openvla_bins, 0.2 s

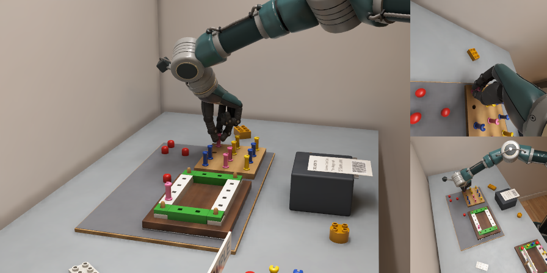R 30 -2 1215, 1 95 32, 71 -23 67, 0, tips 15 39 124, 24 52 125, 6 54 125, -10 40 64, -21 39 58. Base. Camera 443, 0 -95 -33

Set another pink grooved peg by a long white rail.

128 119 125 128 128 128 0 128 128 128 128 127 128 128 128 128 128 128 127 128 128 128 128 128 128
